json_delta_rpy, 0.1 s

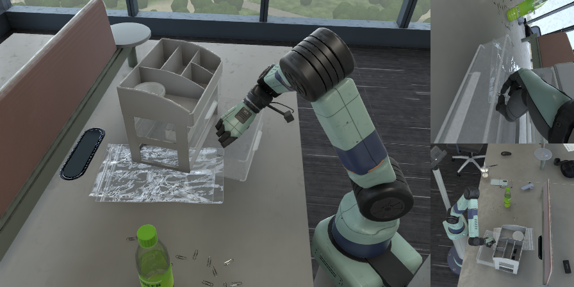R 411 210 44, 39 30 -87, -55 84 4, 0, tips 18 35 106, 19 54 108, 7 44 68, -10 41 61, -21 40 55. Camera -328 595 776, 68 -32 -66, -43 -90 0

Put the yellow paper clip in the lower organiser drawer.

{"arm": {"position": {"x": 0.9, "y": 1.0, "z": -6.9}, "rotation": {"roll": -0.1, "pitch": 0.0, "yaw": 0.4}}}
